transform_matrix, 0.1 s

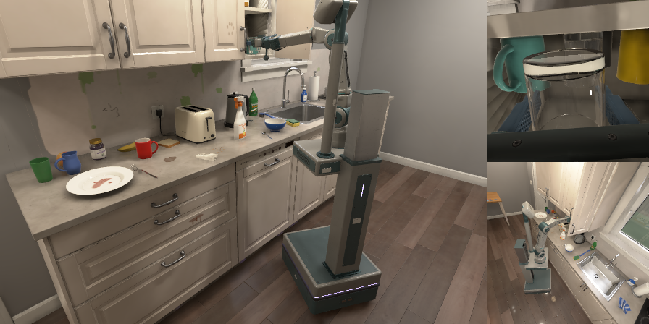R 608 339 1481, 93 35 -3, -35 93 -3, 77. Base. Camera -1238 863 1508, 89 -22 -40, -24 -97 -1
matrix: -0.014 -0.355 0.935 0.608 -0.034 0.935 0.354 0.339 -0.999 -0.027 -0.025 1.481; gripper: 0.077
base: 0.000 0.000 0.000

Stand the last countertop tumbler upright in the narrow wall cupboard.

matrix: -0.013 -0.355 0.935 0.630 -0.043 0.934 0.354 0.355 -0.999 -0.036 -0.028 1.476; gripper: 0.067
